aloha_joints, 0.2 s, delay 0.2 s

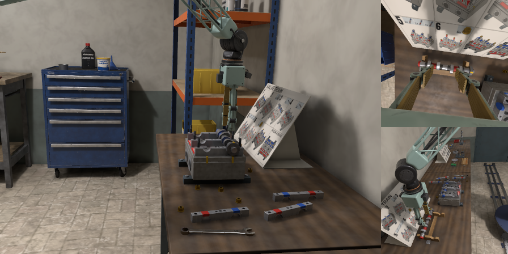R joints 61 66 60 0 54 28, 524 -891 109, 0 0 -100, -100 -1 0, 76. Torso joints 224. Base. Camera -879 -543 427, 96 -13 -23, -12 -99 3
[1.064, 1.160, 1.045, -0.001, 0.938, 0.497, 0.43, 0.224, 0.000, 0.000, 0.000]

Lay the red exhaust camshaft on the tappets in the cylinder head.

[1.064, 1.188, 1.041, -0.002, 0.914, 0.497, 0.43, 0.224, 0.000, 0.000, 0.000]
